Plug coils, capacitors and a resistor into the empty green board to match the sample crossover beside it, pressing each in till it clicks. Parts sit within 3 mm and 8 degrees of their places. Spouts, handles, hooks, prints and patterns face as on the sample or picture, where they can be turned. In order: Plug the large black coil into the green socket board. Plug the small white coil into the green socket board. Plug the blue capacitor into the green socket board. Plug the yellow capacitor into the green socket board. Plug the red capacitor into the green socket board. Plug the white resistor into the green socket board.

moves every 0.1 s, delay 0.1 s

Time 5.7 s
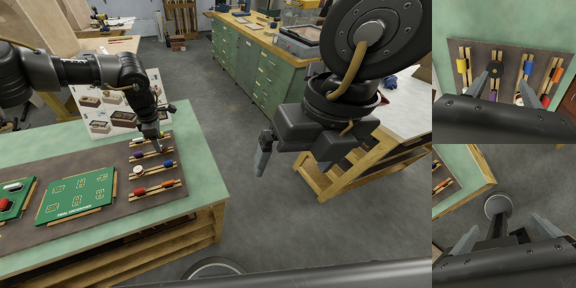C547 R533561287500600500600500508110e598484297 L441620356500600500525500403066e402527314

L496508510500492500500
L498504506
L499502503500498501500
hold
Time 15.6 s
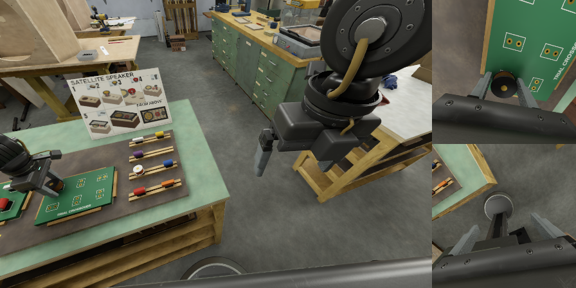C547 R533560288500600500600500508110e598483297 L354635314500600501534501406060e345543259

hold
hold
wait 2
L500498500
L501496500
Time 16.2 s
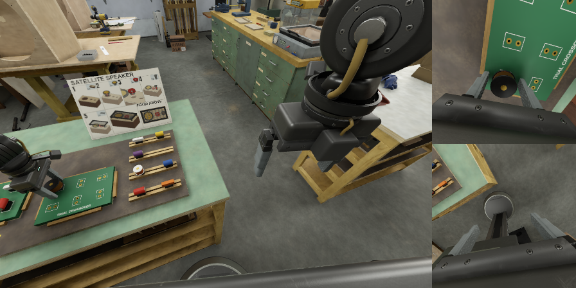C547 R533560288500600500600500508110e598483297 L354635314500600500534500406063e345543259

L502490500
L504485501
L509480502
L517478504
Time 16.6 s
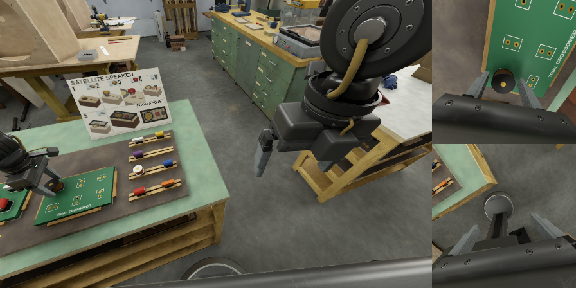C547 R533560288500600500600500508110e598483297 L355630314500600500534500406063e345541258

L528479507
L537483509
L546490511e512488525
L552495513
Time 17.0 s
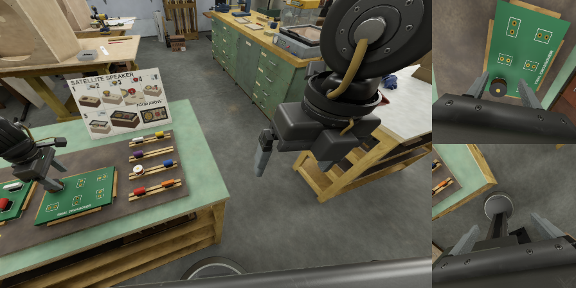C547 R533560288500600500600500508110e598484297 L367622318500600500534500406063e347538262

L556498514e520485535
L557500514e524486538
L557499514e527488539
L557500514e530491539
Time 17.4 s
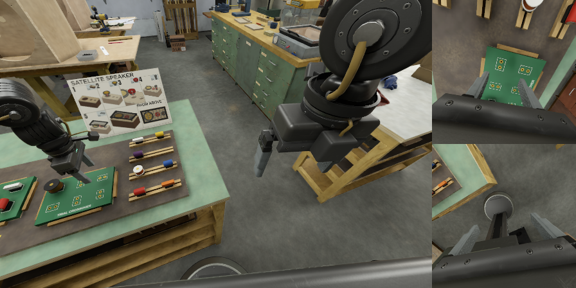C547 R533561287500600500600500508110e598484297 L387622323500600500534500406063e354532276

L555501513e531495537
L553501513
L547501511
L539502510
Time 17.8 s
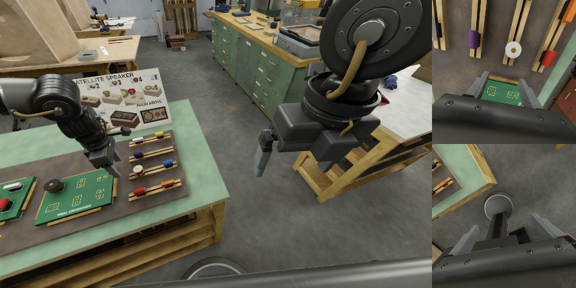C547 R533561287500600500600500508110e598484297 L412622329500600500534500406063e367530292

L529503507
L520503505
L511502503
hold
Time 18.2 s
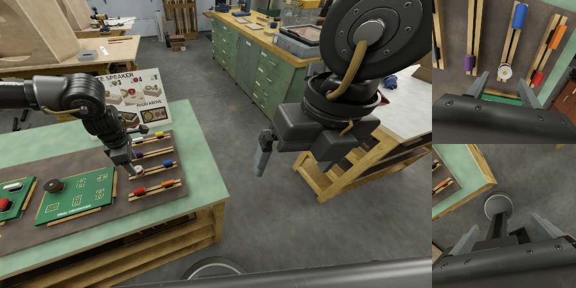C547 R533561287500600500600500508110e597484297 L422623331500600500534500406063e376530300

L501500500
hold
hold
L500502499500500500491
L500506499
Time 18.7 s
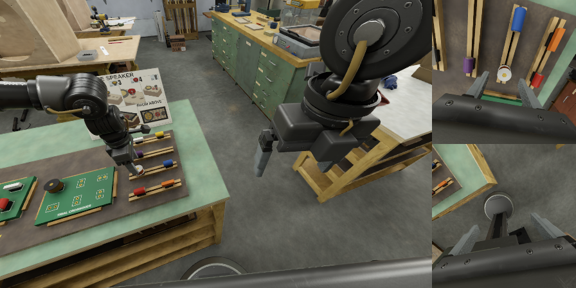C547 R533561287500600500600500508110e598484297 L424623332500600500534500406063e377530301

L500514500
L501521500500501500500
L501525500
L500524500
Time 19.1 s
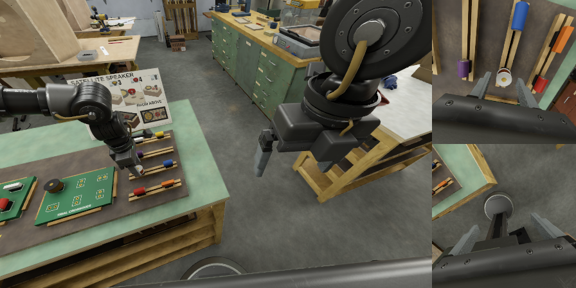C547 R533561288500600500600500508110e598484297 L424630332500600500533500406054e378534302

L500517500
L500509500
hold
hold
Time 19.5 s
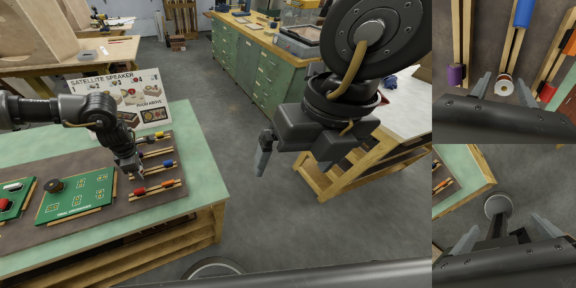C547 R533561287500600500600500508110e598484297 L424636332500600500533500406054e378539303

hold
L500499500500500500460
L500500500500500500460
L500500500500500500460
L500500499500500500460
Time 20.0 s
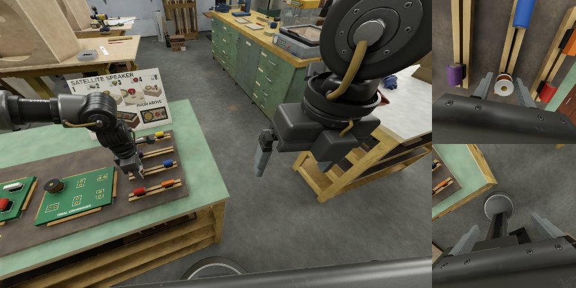C547 R533561287500600500600500508110e598484297 L424636332500600500533500406040e378539303

hold
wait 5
L500499500
L500497500
L500493500
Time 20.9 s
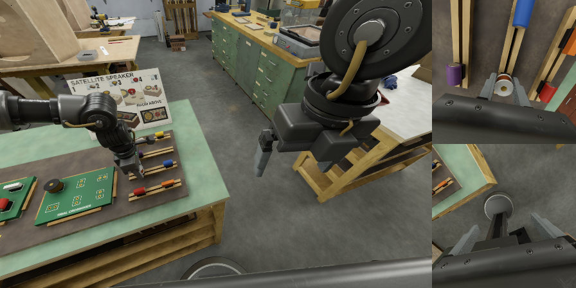C547 R533561287500600500600500508110e598484297 L424636332500600500533500406033e378539303

L500489500e499489498
L500485500500497500500
L500480499500495500500
L498477499500491500500
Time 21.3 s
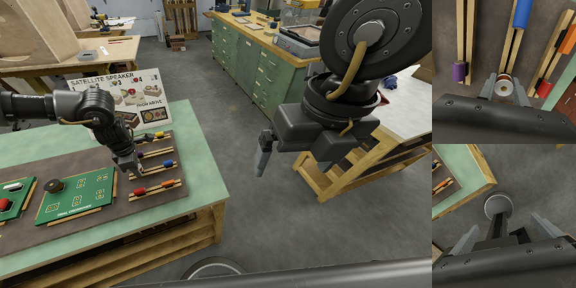C547 R533561287500600500600500508110e598484297 L424633332500600500534500406033e378536303

L496476497500488500500
L492479495500484500500
L488482493500482500500
L483488490500481500500
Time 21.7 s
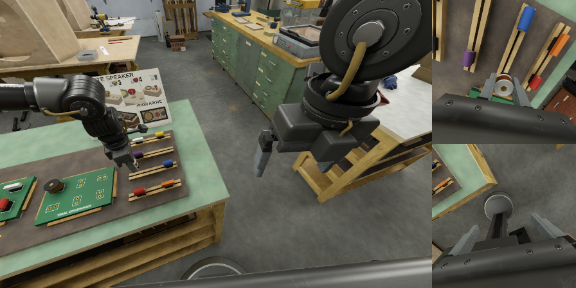C547 R533561287500600500600500508110e598484297 L422623331500600500550500413033e375531299

L479493487500480500500e482494482
L476497485499480500500e483491481
L474499485499480500500e483492480
L474500484500480500500e481498478
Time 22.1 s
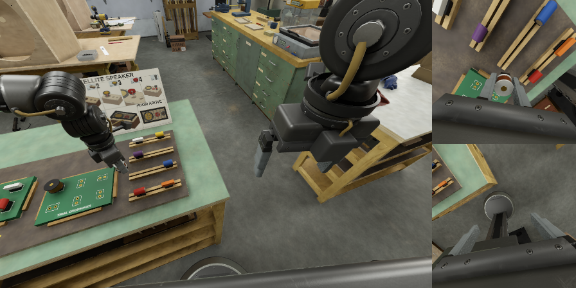C547 R533561288500600500600500508110e598484297 L414620326500600500572500430033e369528292

L473500484500479500500
L473500484500479500500
L473500484500480501500
L474500484500480501500
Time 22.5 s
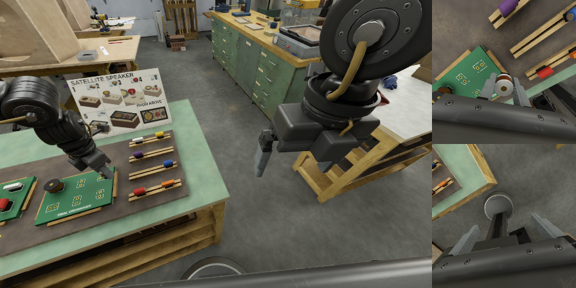C547 R533561287500600500600500508110e598484297 L403619319500600500589500454033e360528283

L474499484499480500500
L474499484499479500500
L473500485500480500500
L474500485500480501500
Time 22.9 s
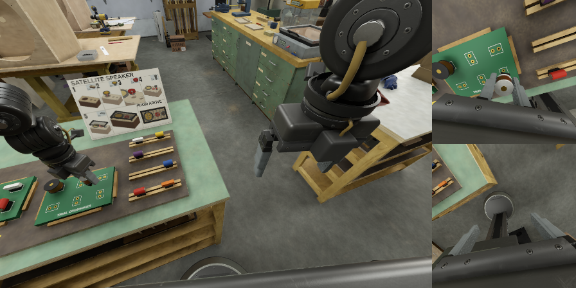C547 R533561288500600500600500508110e598484297 L392619313500600500598500482033e353531272

L474501485500479501500
L477504486500480500500e489505476
L481507488500481500500
L485509491500483500500
